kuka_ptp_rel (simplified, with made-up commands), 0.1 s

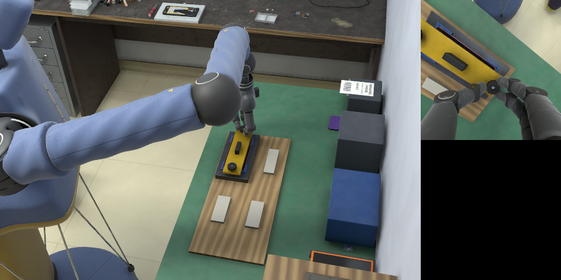R joints 109 7 -107 97 -73 17 75, 714 141 889, 0 1 -100, -25 97 1, 18, tips 0 -19 176, 15 21 178, -15 20 178. Torso joints 567. Camera 577 -1273 2140, 1 74 -68, 100 -6 -5

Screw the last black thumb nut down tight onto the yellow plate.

PTP_REL {A1 -0.80, A2 0.22, A3 1.11, A4 -0.09, A5 -1.15, A6 -0.68, A7 10.29}
GRIP(3.0)
SET_thumb({thumb_x 0.0, thumb_y -1.4, thumb_z 0.3})
SET_index({index_x 0.0, index_y -0.9, index_z 0.0})
